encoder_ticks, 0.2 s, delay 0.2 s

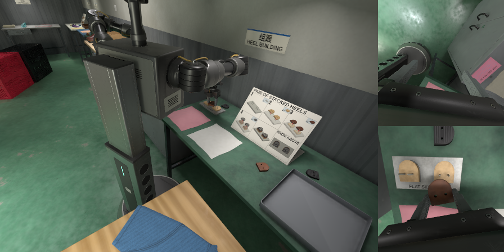R joints 86 13 -105 81 -71 -11 -16, 586 -118 83, 17 -2 -99, -10 -99 1, 54. L joints 131 60 -134 133 -72 10 66, 379 398 241, 0 0 -100, 100 -1 0, 110. Torso joints 785. Base. Camera -503 -624 723, 68 44 -59, 56 -83 3
3024,2191,848,2970,1241,1924,1871,54,3543,2735,523,3560,1227,2156,2799,110,785,0,0,2048

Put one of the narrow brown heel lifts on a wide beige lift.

3021,1975,787,2570,1258,2060,1860,44,3546,2734,524,3561,1226,2159,2801,110,784,0,0,2048
